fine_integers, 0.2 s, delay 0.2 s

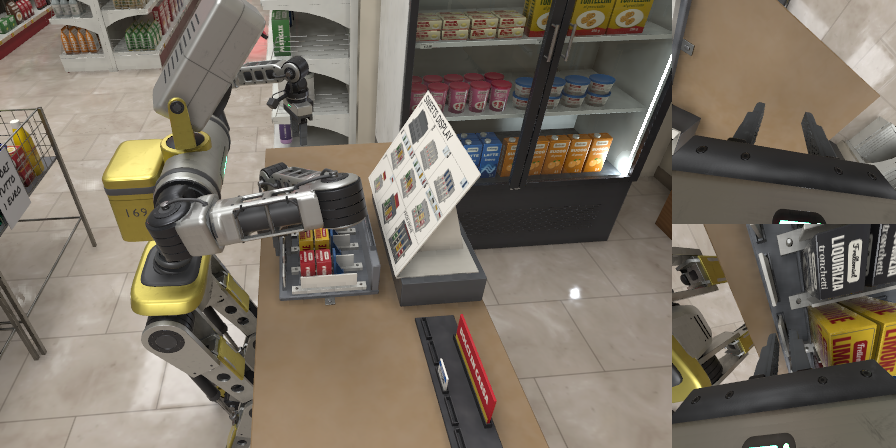R 222 -9 56, 0 0 -100, 100 0 0, 16. L 279 404 151, 0 0 -100, -37 93 0, 53. Base. Camera 276 -941 844, 7 79 -61, 100 -9 -1
22156,-939,5603,22162,22264,37,1575,27856,40366,15101,5922,-30841,23,5279,0,0,0

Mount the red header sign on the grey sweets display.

22905,-1661,13144,22145,22257,34,2475,27825,40367,15112,5923,-30841,23,5279,-23,0,1
